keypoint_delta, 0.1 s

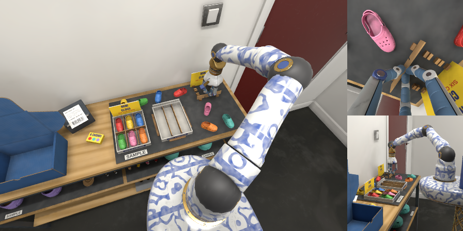R 192 688 610, 0 100 0, -30 0 95, 0, tips 0 -8 147, 5 5 146, -7 5 145. Base. Head -17 56. Camera 733, 0 83 56, 100 0 0

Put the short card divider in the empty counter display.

R497478496499501509501500500t500513493i488490492m511492493
